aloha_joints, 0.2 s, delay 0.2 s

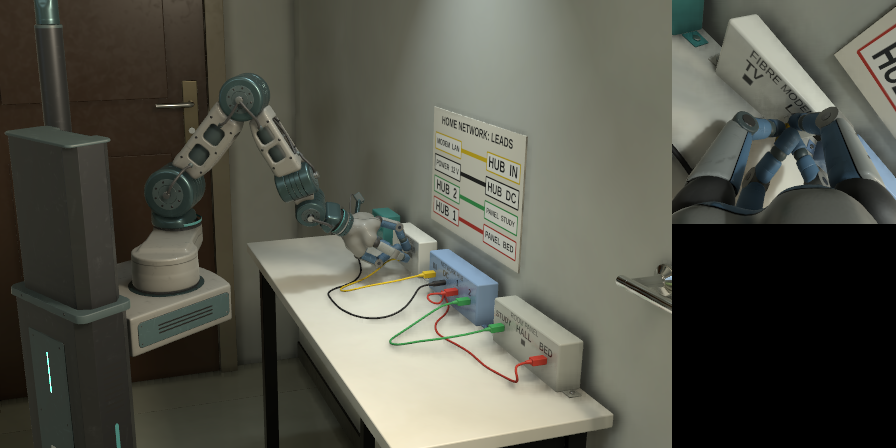R joints -42 98 31 128 -26 -31 61, 572 -225 51, 74 -41 -53, -49 -87 0, 9, tips 0 -11 155, 22 0 157, 0 18 160, 12 0 137. Torso joints 540. Base. Camera -939 -1351 666, 72 63 -28, 66 -75 0
[-0.736, 1.708, 0.540, 2.234, -0.458, -0.541, 1.067, 0.06, 0.000, -0.011, 0.155, 0.022, 0.000, 0.157, 0.000, 0.018, 0.160, 0.012, 0.000, 0.137, 0.540, 0.000, 0.000, 0.000]

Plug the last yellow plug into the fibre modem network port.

[-0.735, 1.721, 0.537, 2.240, -0.475, -0.527, 1.047, 0.00, 0.000, -0.001, 0.149, 0.022, 0.000, 0.158, 0.000, 0.004, 0.153, 0.011, 0.000, 0.137, 0.540, 0.000, 0.000, 0.000]
